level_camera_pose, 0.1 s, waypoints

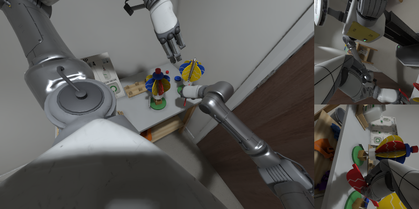R 183 489 426, 18 77 61, -97 4 23, 0, tips 17 44 134, 25 60 135, 6 58 133, -11 43 71. L 62 200 363, 49 87 10, -15 -3 99, 19, tips 16 -33 134, 25 -68 135, 6 -68 135, -11 -43 71. Base. Head 43 54. Camera 1361, 0 81 59, 100 0 0
R546622357518577561403504523000t500500500i500500500m500500500r500500500 L515550341549587510485497599019t500500500i500500500m500500500r500500500 B500500500 E500500

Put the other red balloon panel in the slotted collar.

R543612352516594529410502544000t503515494i499493497m500493496 L515550341549587510485497599020t500501500i499499500r500500499 E499500
